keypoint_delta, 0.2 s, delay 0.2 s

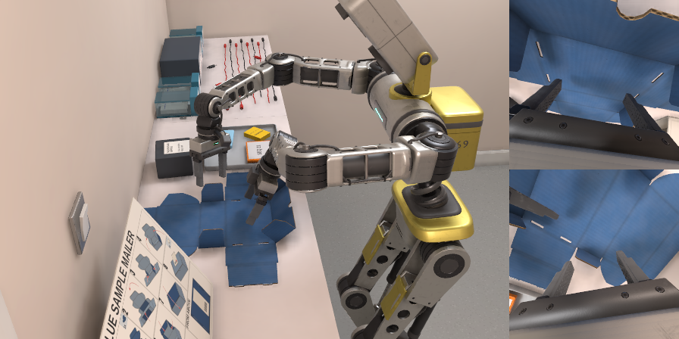R -156 852 1370, -3 99 -15, -67 -13 -73, 76. L -49 897 1283, -45 89 -1, 5 1 -100, 110. Base. Camera 1823, -2 52 85, 100 4 0

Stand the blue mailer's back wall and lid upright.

R500501507524496468471506547 L522541511484488493481494493 B500500500
